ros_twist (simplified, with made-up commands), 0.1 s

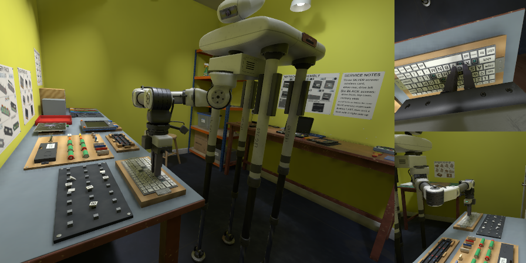R 579 103 36, 1 0 -100, 0 100 0, 14. Base. Camera 803 602 284, -59 -78 -21, -81 59 8

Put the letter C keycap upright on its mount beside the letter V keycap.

twist: {linear: {x: 0.000, y: -0.002, z: -0.004}, angular: {x: 0.00, y: 0.00, z: 0.00}}
gripper: {position: 0.010}
cmd_vel: {linear: {x: 0.000, y: 0.000}, angular: {z: 0.00}}
